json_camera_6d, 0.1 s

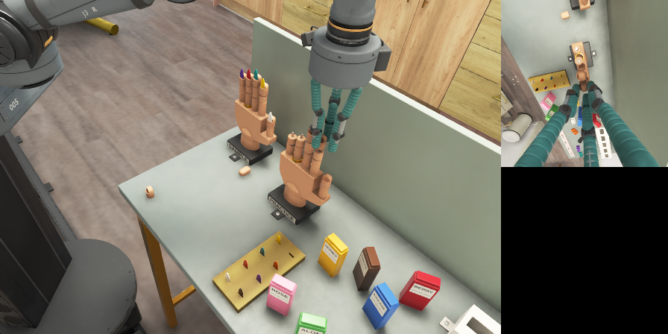R 138 -50 694, -2 72 69, 33 -65 69, 19. Base. Camera 682, 4 -70 -71
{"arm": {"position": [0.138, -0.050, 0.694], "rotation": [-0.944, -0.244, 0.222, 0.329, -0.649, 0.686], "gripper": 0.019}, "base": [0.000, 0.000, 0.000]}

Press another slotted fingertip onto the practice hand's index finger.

{"arm": {"position": [0.138, -0.047, 0.697], "rotation": [-0.944, -0.243, 0.223, 0.329, -0.650, 0.685], "gripper": 0.008}, "base": [0.000, 0.000, 0.000]}
